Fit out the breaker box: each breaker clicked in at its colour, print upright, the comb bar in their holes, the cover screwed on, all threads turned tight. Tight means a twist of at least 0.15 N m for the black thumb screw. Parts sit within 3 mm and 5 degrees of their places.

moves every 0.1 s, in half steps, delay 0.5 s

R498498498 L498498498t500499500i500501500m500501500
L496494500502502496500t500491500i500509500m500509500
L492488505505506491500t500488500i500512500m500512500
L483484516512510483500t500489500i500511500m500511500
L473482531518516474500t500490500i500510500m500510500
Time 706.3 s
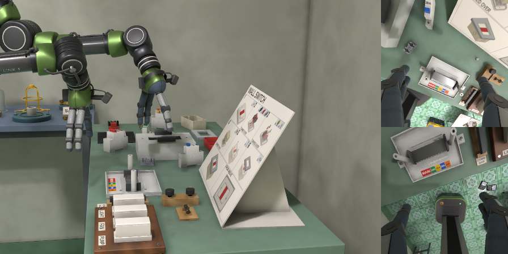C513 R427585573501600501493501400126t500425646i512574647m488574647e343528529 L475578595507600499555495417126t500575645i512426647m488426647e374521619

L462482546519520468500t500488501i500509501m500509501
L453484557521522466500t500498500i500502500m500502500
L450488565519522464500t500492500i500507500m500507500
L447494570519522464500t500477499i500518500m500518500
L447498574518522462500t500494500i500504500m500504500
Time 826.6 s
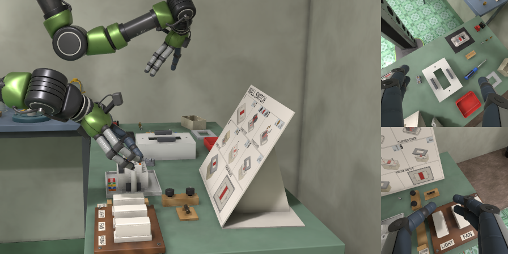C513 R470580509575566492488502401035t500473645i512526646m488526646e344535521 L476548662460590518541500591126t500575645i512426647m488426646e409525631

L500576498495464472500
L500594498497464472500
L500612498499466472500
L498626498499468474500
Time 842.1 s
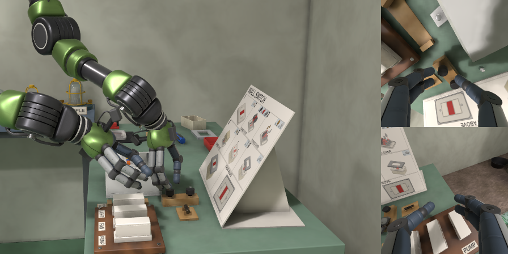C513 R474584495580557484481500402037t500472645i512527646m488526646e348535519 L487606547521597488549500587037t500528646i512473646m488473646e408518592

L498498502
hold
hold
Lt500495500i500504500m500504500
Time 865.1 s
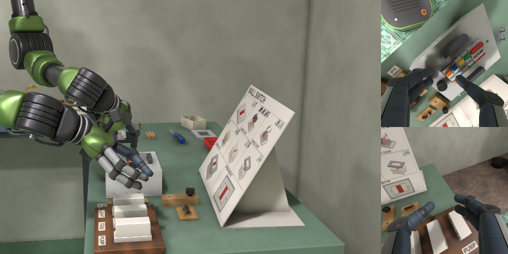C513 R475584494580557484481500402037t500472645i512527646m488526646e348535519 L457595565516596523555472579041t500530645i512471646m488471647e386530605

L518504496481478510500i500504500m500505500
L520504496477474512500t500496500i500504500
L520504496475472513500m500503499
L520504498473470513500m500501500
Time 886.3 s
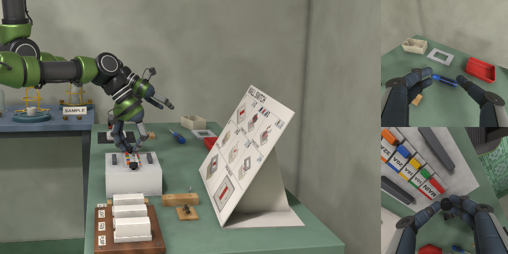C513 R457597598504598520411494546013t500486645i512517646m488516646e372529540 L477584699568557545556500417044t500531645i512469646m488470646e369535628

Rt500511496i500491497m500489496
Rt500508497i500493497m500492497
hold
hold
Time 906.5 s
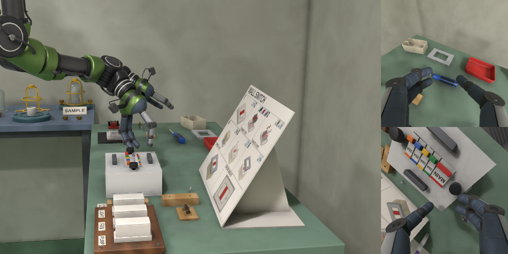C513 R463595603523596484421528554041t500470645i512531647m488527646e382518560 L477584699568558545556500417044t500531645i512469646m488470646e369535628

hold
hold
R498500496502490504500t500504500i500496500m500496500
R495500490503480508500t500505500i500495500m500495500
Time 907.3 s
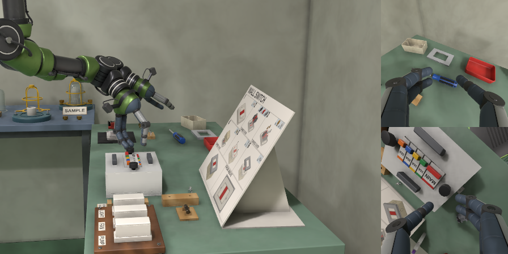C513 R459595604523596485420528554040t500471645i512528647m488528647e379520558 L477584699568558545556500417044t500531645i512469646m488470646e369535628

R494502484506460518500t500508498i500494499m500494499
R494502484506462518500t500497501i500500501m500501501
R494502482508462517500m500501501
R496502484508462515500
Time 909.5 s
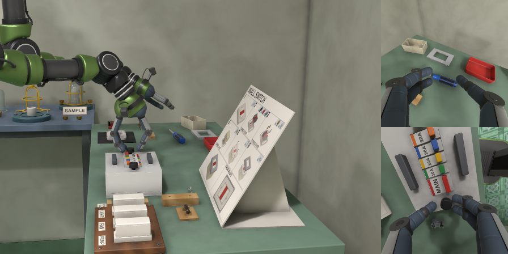C513 R457596598501600500400501502029t500476645i512522647m488522647e373528542 L477584699568557545556500417044t500531645i512469646m488470646e369535628

R500498498500512500500t500501500i500499500m500498500
R500498498500524500500t500508497i500494497m500492497
R498500498500536500500t500513494i500489495m500486495
R498498498500544498500t500513494i500488495
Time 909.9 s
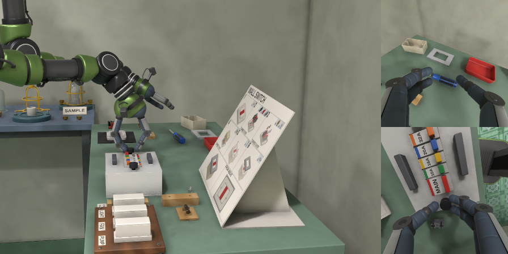C513 R456596598501600500400501502017t500482645i512516647m488517647e373528542 L477584699568557545556500417044t500531645i512469646m488470646e369535628

R498498498500548498500t500513494m500486495
R498498498500550498500t500515493i500488495m500485494
R498498500500550500500t500517492i500487494m500483493
R498498500500552500500t500518492m500482493
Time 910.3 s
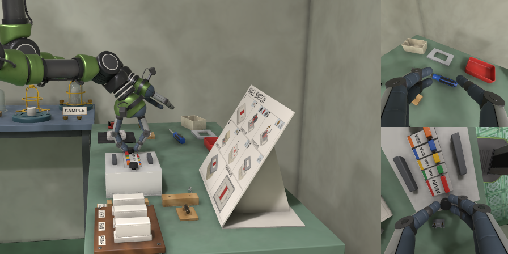C513 R457596598501600500400501510014t500484645i512514647m488516647e374527544 L477584699568557545556500417044t500531645i512469646m488470646e369535628

R498496500500552500500i500487495
R498496500500552500500t500517492
R498496500500552498500
R498498500500552498500
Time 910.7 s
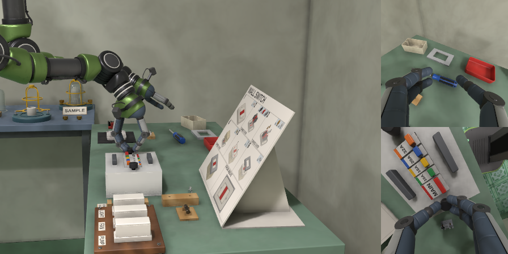C513 R456597598501600500406501535012t500485644i512512646m488516646e377526547 L477584699568557545556500417044t500531645i512469646m488470646e369535628

R498498500500552498500
R498498500500552500500
R500498502500552500500
R500498502500550500500i500490495m500481492
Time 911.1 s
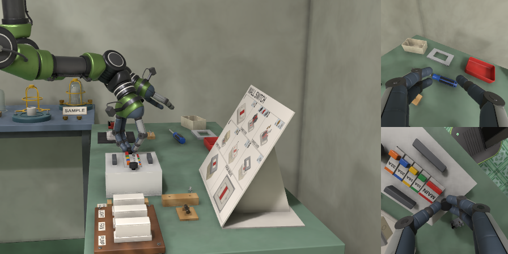C513 R456597598501600500420501560011t500485644i512512646m488516646e380523551 L477584699568557545556500417044t500531645i512469646m488470646e369535628

R502496502500548500500
R502496502502542500500
R502496502502530500500
Ri500492496m500479491
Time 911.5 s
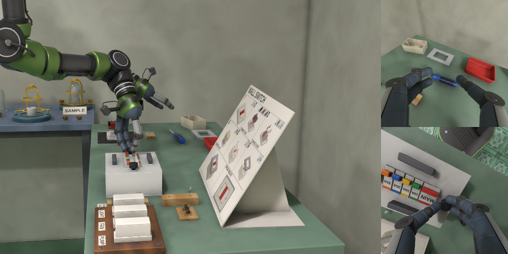C513 R456597597501600499441502580010t500485644i512510645m488516647e384519555 L476584699568557545556500417044t500531645i512469646m488470646e369535628

hold
hold
hold
Rt500508497i500497498m500489496
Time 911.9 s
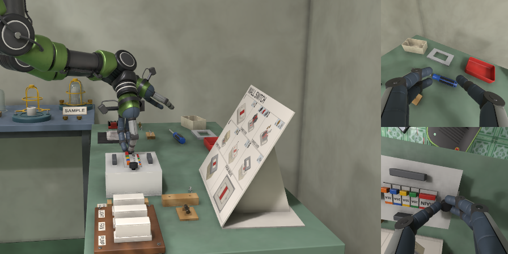C513 R455597597501600499462502593010t500486644i512509645m488517647e388516558 L477584699568557545556500417044t500531645i512469646m488470646e369535628

R504492504t500499500i500501500m500499500
R504482504t500498500i500502500m500501500
R504466502t500497500i500503500m500502500
R507440491t500497500i500504500m500503500
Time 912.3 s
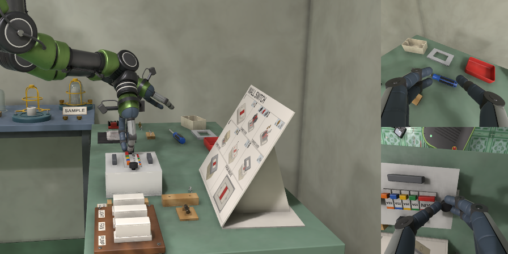C513 R455597597501600499467501594010t500486644i512508645m488518647e389515559 L477584699568557545556500417044t500531645i512469646m488470646e369535628

R507424471t500492501i500512500m500507500
R514428436500500500500t500487501i500517501m500511500
R521440405i500515501
R528460381t500492501
R531474370
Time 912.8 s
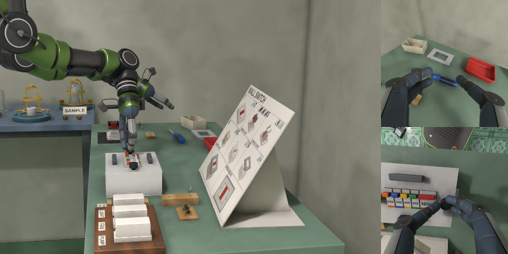C513 R456593598501600499467501594015t500483644i512512645m488519647e388516558 L477584699568557545556500417044t500531645i512469646m488470646e369535628

R533484366i500502500
R535490366
R535494368
R535498366
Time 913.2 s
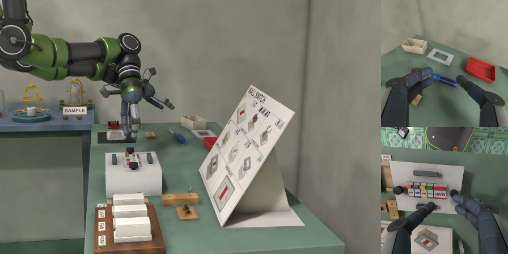C513 R459583588501600499467501594040t500471645i512527646m488530647e385521549 L477584699568557545556500417044t500531645i512469646m488470646e369535628

R535500366
R533504366
R533508370
R530512378
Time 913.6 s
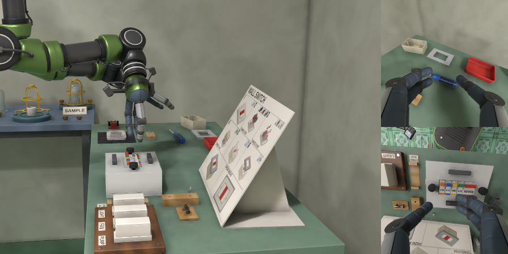C513 R466580566501600500467501594044t500469646i512530646m488531647e384525539 L477584699568557545556500417044t500531645i512469646m488470646e369535628

R523516405
R516518434
R506512463
hold
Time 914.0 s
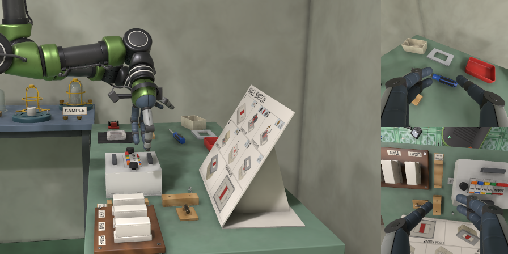C513 R472580544501600500467501594045t500469646i512530646m488531647e384526532 L477584699568557545556500417044t500531645i512469646m488470646e369535628

R499502494
hold
hold
hold
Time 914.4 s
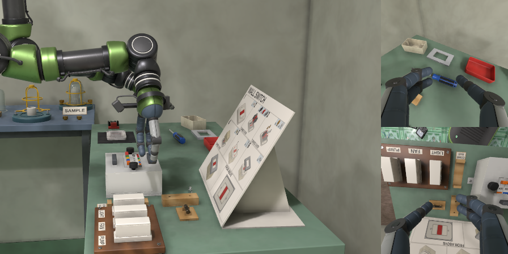C513 R476583530501600499467501594045t500469646i512530646m488531647e386526528 L477584699568557545556500417044t500531645i512469646m488470646e369535628

hold
hold
hold
hold
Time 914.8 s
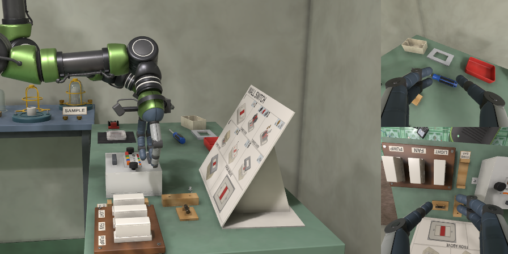C513 R477584528501600499467501594045t500469646i512530646m488531647e386526528 L477584699568557545556500417044t500531645i512469646m488470646e369535628

hold
hold
hold
hold
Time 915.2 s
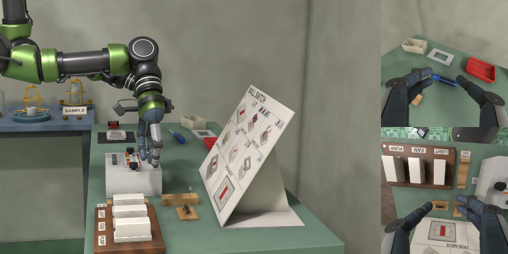C513 R477584528501600499467501594045t500469646i512530646m488531647e386526528 L477584699568557545556500417044t500531645i512469646m488470646e369535628

hold
hold
hold
hold
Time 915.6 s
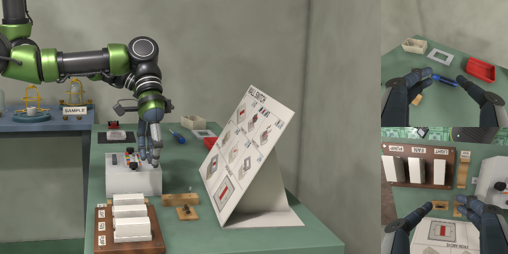C513 R477584528501600499467501594045t500469646i512530646m488531647e386526528 L477584699568557545556500417044t500531645i512469646m488470646e369535628

done
